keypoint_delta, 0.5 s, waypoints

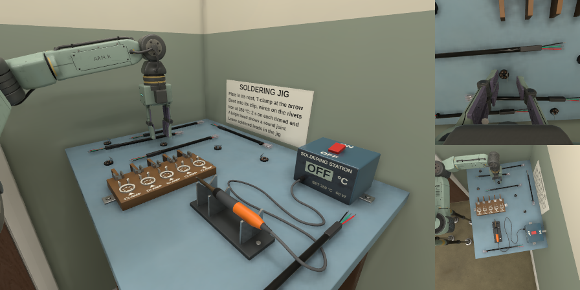R -185 235 678, 0 100 0, -82 0 -57, 36. Base. Camera 283, 0 38 92, 100 0 0

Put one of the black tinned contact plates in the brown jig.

R500520500501501499500501501 B500500500
